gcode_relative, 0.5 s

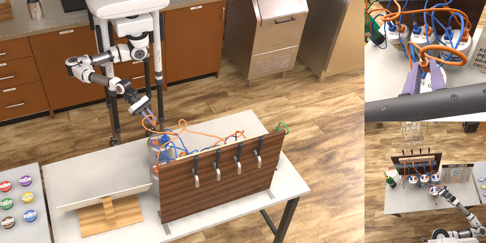R 715 -71 1052, 72 42 -55, 50 -87 -2, 17. Base. Camera 2066 -445 2450, -66 26 -71, 36 93 1

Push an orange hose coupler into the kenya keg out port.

G91 G1 X22.1 Y-7.3 Z-64.0 A-0.8 B0.7 C0.0 S0.5
